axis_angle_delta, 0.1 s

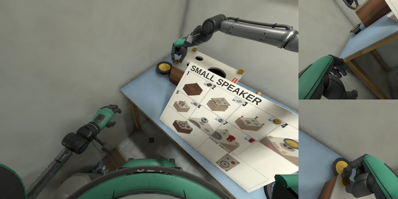R 620 -156 155, 0 -1 -100, 77 64 -1, 2, tips 2 34 124, 28 57 125, 7 45 69, -10 42 62, -21 40 56. L 369 166 -6, 39 -15 -91, -84 35 -41, 46, tips 15 -17 124, 21 -77 125, 4 -77 125, -13 -77 121, -27 -79 109. Base. Head 0 50. Camera 122 -10 526, 56 1 -83, 0 -100 -1

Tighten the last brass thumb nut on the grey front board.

right position: 0.0 0.0 0.0; gripper: 0.0; thumb: 1.1 0.6 -0.2; index: -0.5 -0.7 -0.3; middle: 0.0 0.0 0.0; ring: 0.0 0.0 -0.1; little: 0.0 0.0 0.0
left position: 0.0 0.0 0.0; gripper: 4.6; thumb: 0.0 0.0 0.0; index: 0.0 -0.1 0.1; middle: 0.1 0.0 0.0; ring: 0.0 0.0 0.0; little: 0.0 0.0 0.0
base: 0.0 0.0 0.0
